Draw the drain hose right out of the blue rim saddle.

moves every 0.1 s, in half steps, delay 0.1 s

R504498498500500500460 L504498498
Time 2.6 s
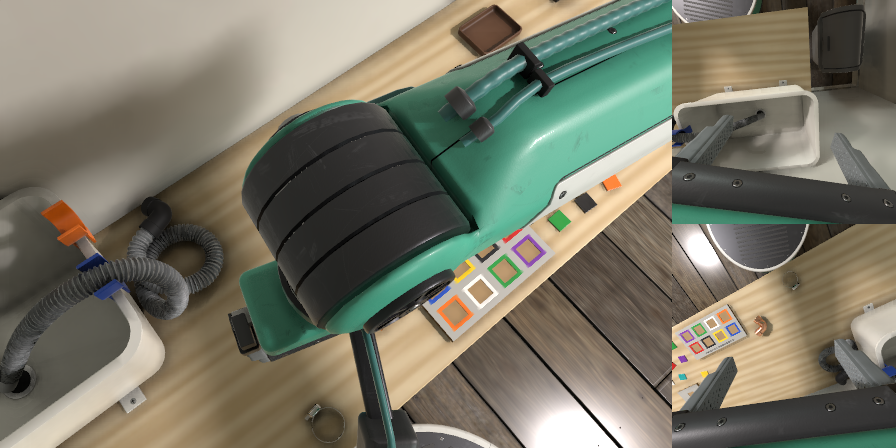C569 R507607271500600500407500463110e588565313 L407584223499600500407499464110e415547132

R498502501502496504460
R491508504504490507460
R483516511505484511469
R476524514508478516500
R470528517510474520500
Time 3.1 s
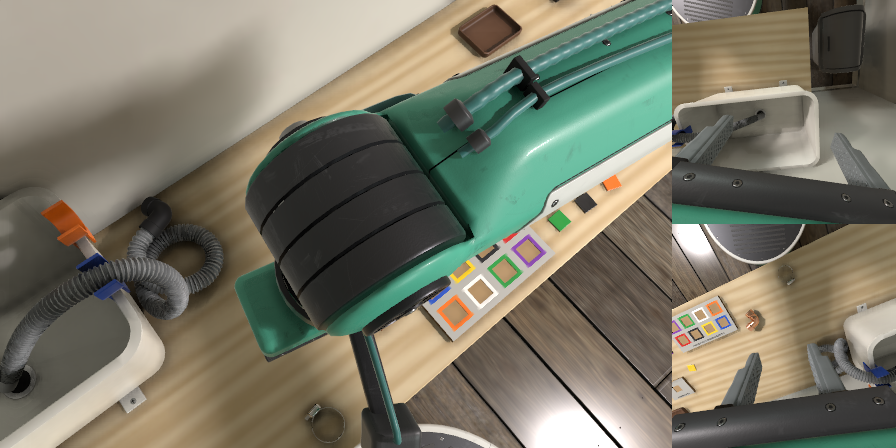C569 R503610273492600503412495453052e588568314 L407585223499600500407499464110e415547132

R468528516511472522500
R468528516511472522500
R468528516511472522500
R468528516511472522500
R468528516511470522500
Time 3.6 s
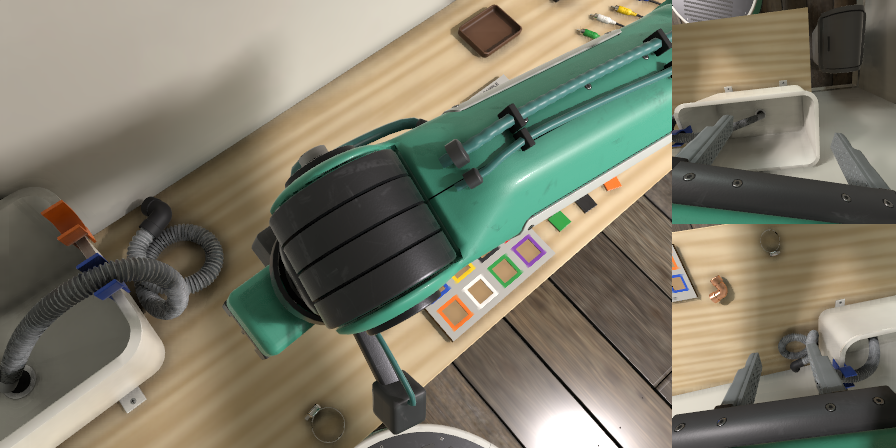C569 R494618277472596508429485431052e590576316 L407585223499600499407499464110e415547132

R468528516511470522500
R468526516509472522500
R467526514509472522500
R467528514511472522500
R467528514511472522500
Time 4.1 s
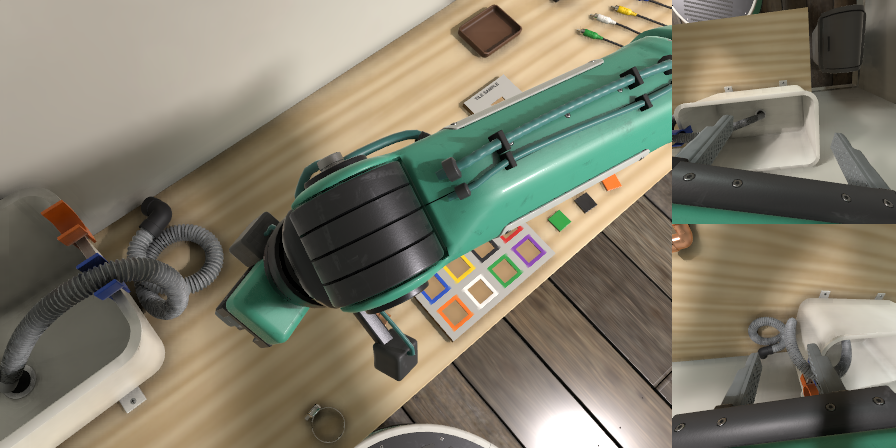C569 R484625282453588506453481414052e593586317 L407585223499600500407499464110e415547132

R469526515511472522500
R469526515511472522500e514534502
R469526513511472522500
R469526513511472522500
R470524512509472522500
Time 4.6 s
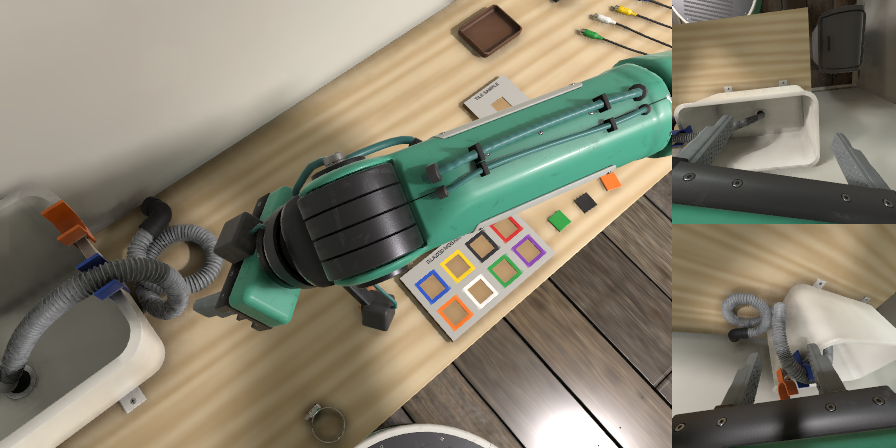C569 R475633285437577500480484403052e597596318 L407585223499600500407499464110e415547132

R474520511507476519500
R481516507507482514500
R490508503504490509500
hold
R502498499501498502500
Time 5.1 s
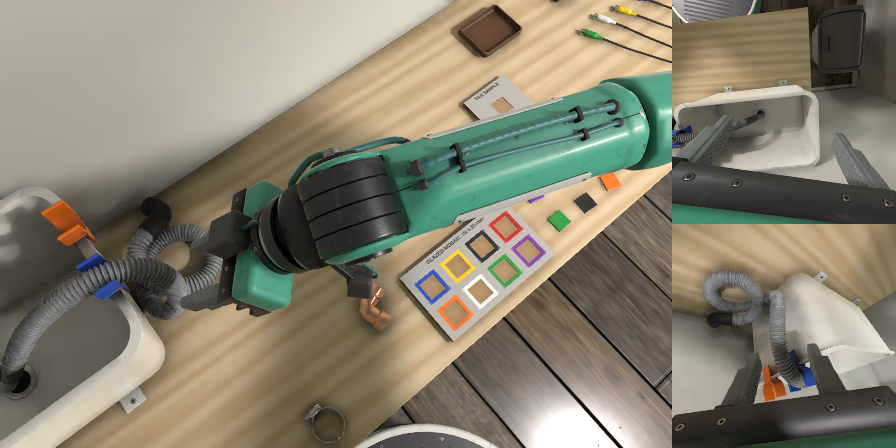C569 R471637288429570494496487401052e598602317 L407585223499600499407499464110e415547132

hold
hold
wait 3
R505496496
hold
hold
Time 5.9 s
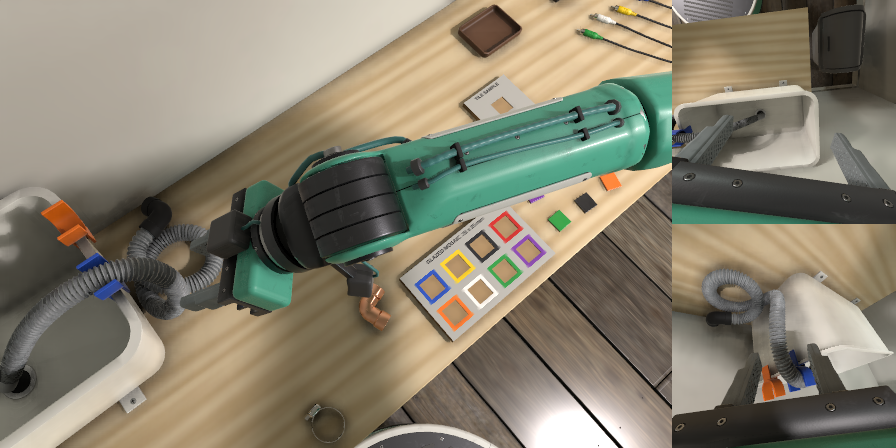C569 R471637287429570494496487401052e598602317 L407585223499600499407499464110e415547132

hold
R487514500
R470532502
R454548502
R448552503500502500500
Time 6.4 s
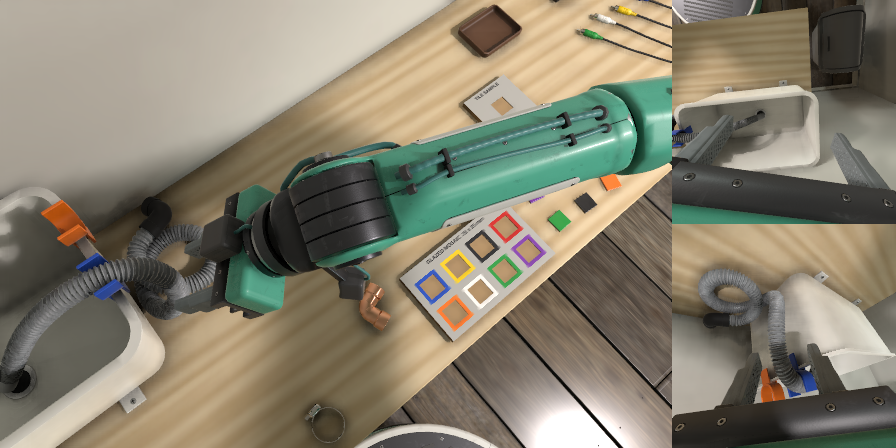C569 R466641287429570494497487401052e593605316 L407584223499600499407499464110e415547132

R454546502
R467532501
R485516501
hold
hold
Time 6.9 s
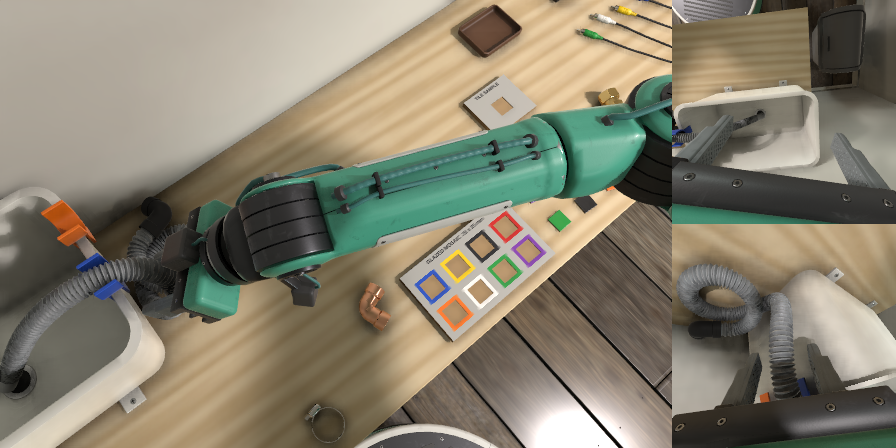C569 R457650288429570494496487401052e586610313 L407585223499600499407499464110e415547132

hold
R502498499500500500464
hold
hold
hold
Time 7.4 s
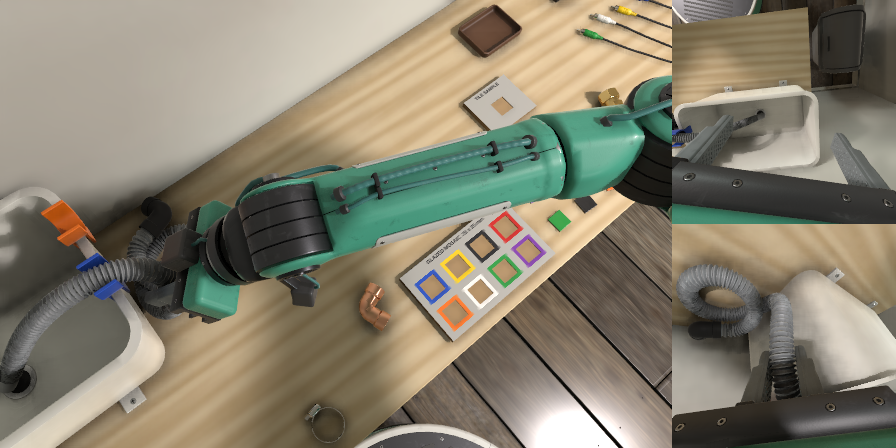C569 R457650288429570494496487401023e586610313 L407585223499600499407499464110e415547132

hold
hold
R518490509498504496500e507486505
R536482523494510492500e521474512
R554472538491514487500
R565470546489518481500
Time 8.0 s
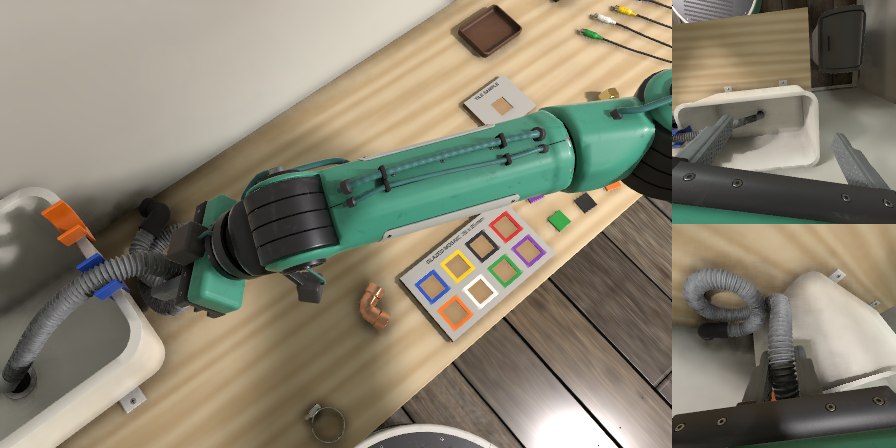C569 R461648291432573495491485402023e591606315 L407585223500600500407499464110e415547132

R572474552488520479500
R573482553488520479500
R574494555487522478500
R573504553486524476500e535478507
R574516555486524476500e534484506
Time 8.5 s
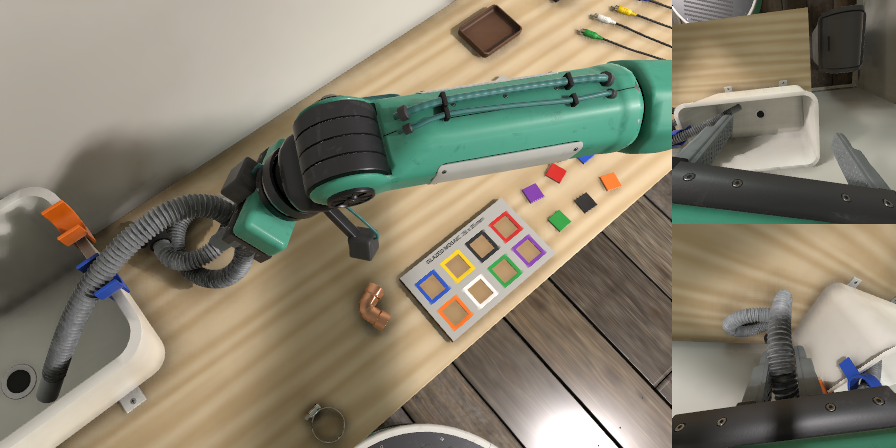C569 R480644305446584498469478408023e602599318 L407585223499600499407499464110e415547132

R571522554486522476500e529490504
R569528555486524476500e526494503
R568532556486524476500
R567538559487524478500
R567540559489522477500
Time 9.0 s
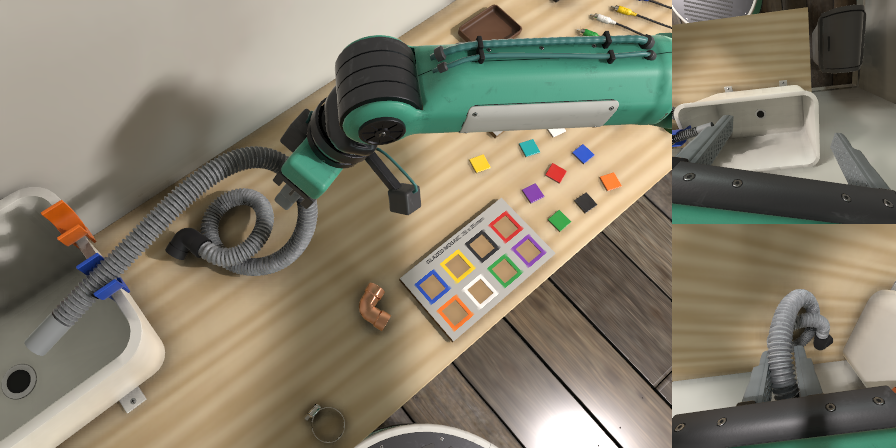C569 R498652320464593496445475420023e610598319 L407585223499600500407499464110e415547132

R564542558488522475500
R559546556486524476500
R551548553487522478500e495508498
R544546550490520480500
R533542544493516486500
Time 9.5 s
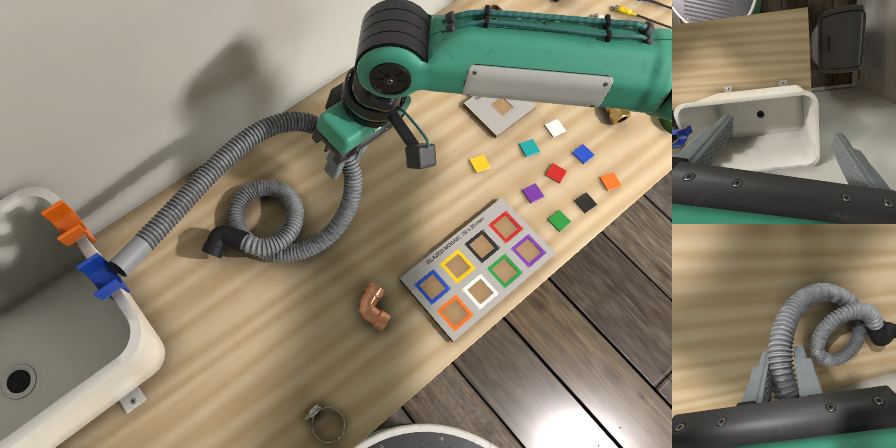C569 R512664335483598489426480436023e611601319 L407585223499600499407499464110e415547132

R527542538494512487500
R524542535495510489500
R521542534496508491500
R517538530496508493500
R514528524497506495500
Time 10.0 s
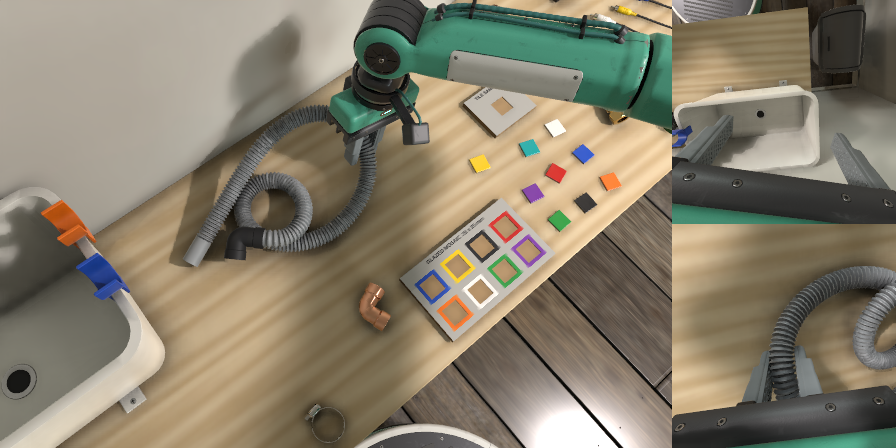C569 R519676345492598484418484445023e607606318 L407585223499600500407499464110e415547132

R509516513
hold
R502498499502500499500
hold
R504498498500500500540
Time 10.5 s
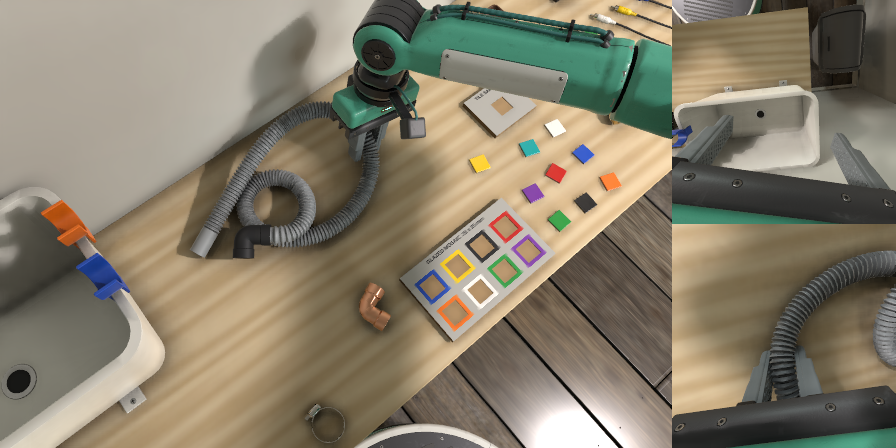C569 R520679347494598484416486447023e606607317 L407585223499600500407499464110e415547132

R504498498500500500540
R502498499500500500540
R502498499500500500526
hold
hold
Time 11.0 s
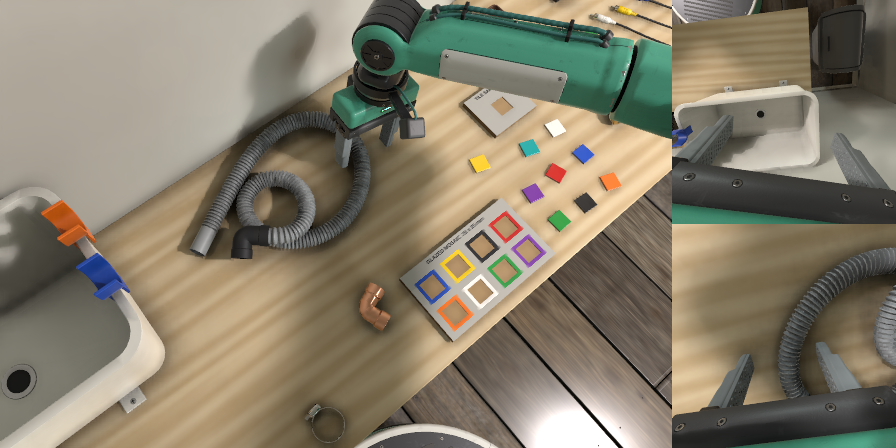C569 R520679347494598484416486447070e606607317 L407585223499600499407499464110e415547132

hold
hold
R502494499
R499478498
R496456495e497474504
R494430492e496460506
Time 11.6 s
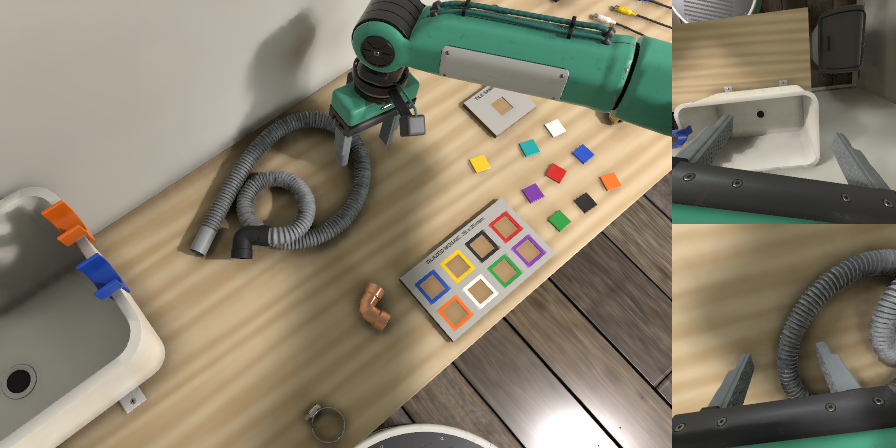C569 R519675347494598484416486447070e606604318 L407585223499600499407499464110e415547132

R497410488
R504398480
R514398473
R523400469e533450504
R528408466
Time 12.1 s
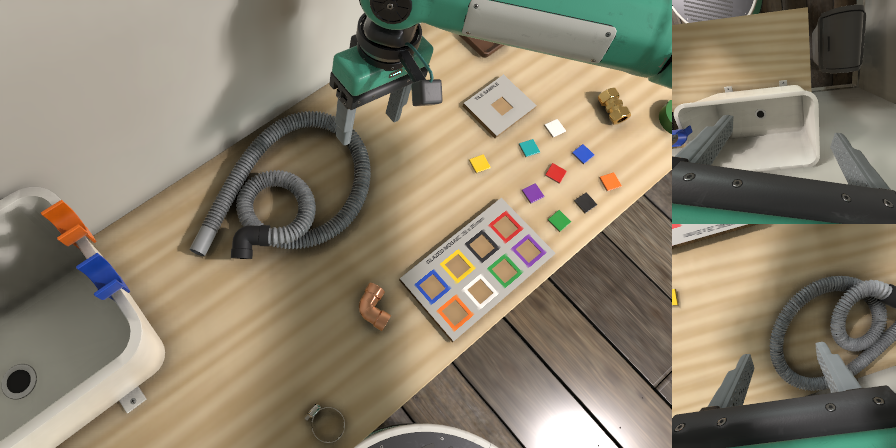C569 R520650342494599484416486447070e612592319 L407585223499600500407499464110e415548132

R527424469
R522440476
R515466486
hold
hold
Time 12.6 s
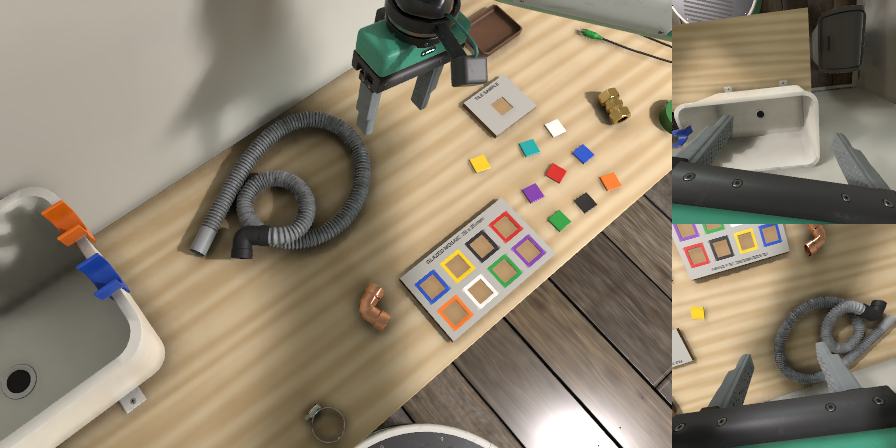C569 R525637337494599484416486447070e617586319 L407585223499600499407499464110e415548132

hold
hold
hold
hold
hold
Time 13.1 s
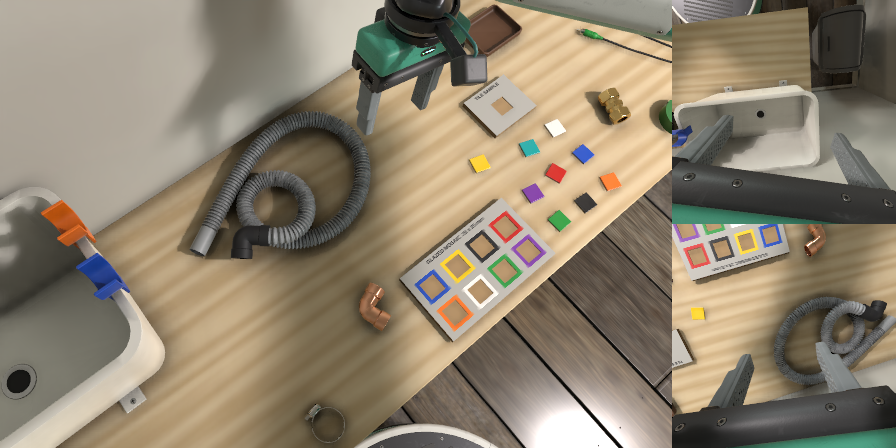C569 R525637337494598484416486447070e617586319 L407585223499600499407499464110e415548132

hold
hold
hold
hold
hold
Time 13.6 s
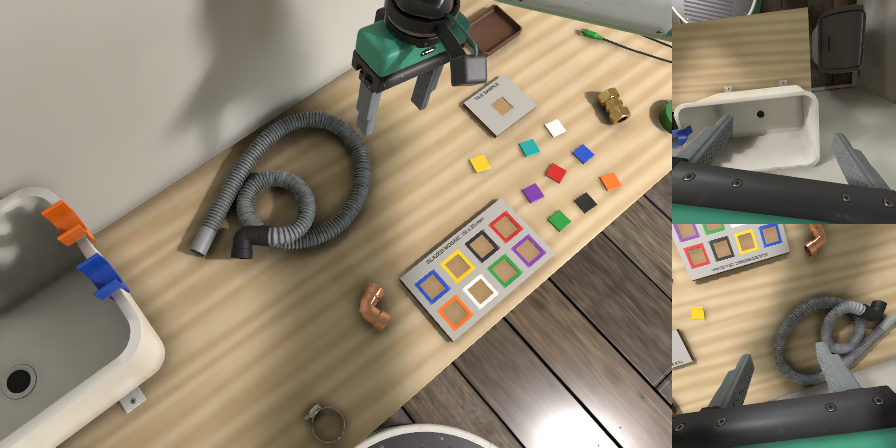C569 R525638337494598484416486447070e617586319 L407585223499600499407499464110e415548132

done
